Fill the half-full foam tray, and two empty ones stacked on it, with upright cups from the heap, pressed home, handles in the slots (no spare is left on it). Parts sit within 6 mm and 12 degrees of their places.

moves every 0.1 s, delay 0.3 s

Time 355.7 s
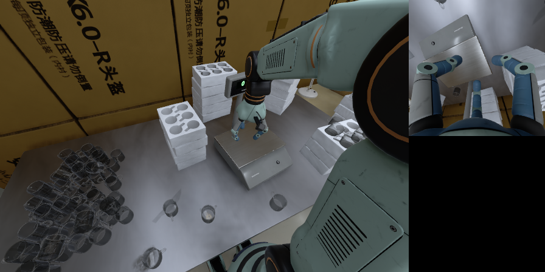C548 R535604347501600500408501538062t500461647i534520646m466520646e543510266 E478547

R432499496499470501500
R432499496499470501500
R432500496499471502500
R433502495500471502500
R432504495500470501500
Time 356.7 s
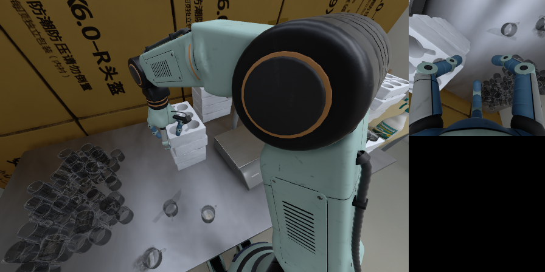C548 R464604341501600500426501433062t500461647i534520646m466520646e522519281 E478547

R444538496500476502500
R450539497500479501500
R455538497500481501500
R462533498500483501500
R469527498500486501500
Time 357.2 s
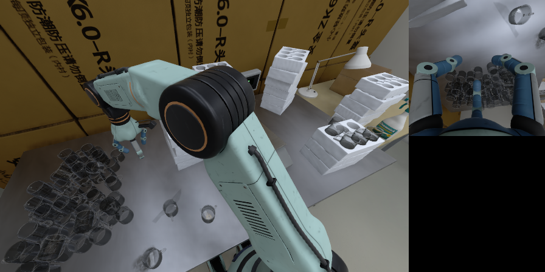C548 R431619338501600500467500406062t500461647i534520646m466520646e499535290 E478547

R475521499500490501500
R481517499501492501500
R490510500
R496503500500499501500
hold
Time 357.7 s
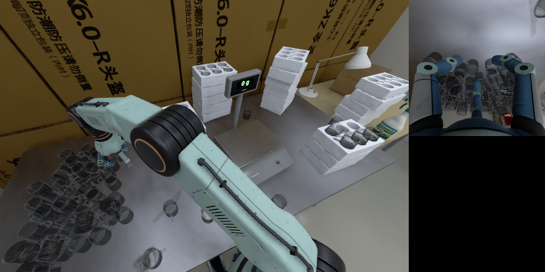C548 R412634337501600499496499400062t500461647i534520646m466520646e484554293 E478547

hold
hold
B500504500
B500512499
B500520499
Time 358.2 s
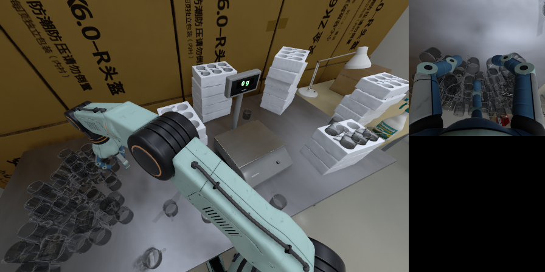C548 R409637337500600500500500400062t500461647i534520646m466520646e482556293 E478547

B500526499
B501530498
B501531498
R500501500 B500528498
B500523499
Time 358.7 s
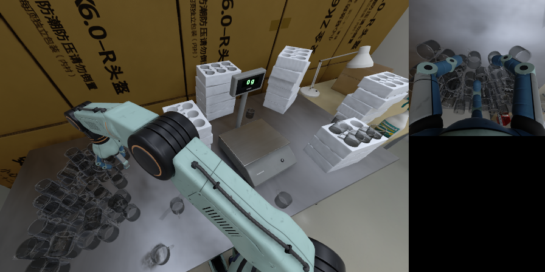C548 R409637337500600500499500400062t500461647i534520646m466520646e483556294 E478547

B500516499
B500508499
hold
hold
hold
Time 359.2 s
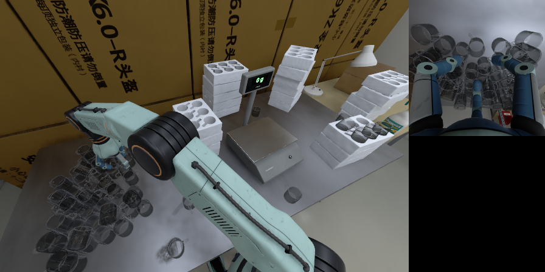C548 R410637337500600500499500400062t500461647i534520646m466520646e483556293 E478547

hold
hold
hold
R500510500
R499521501500501500500
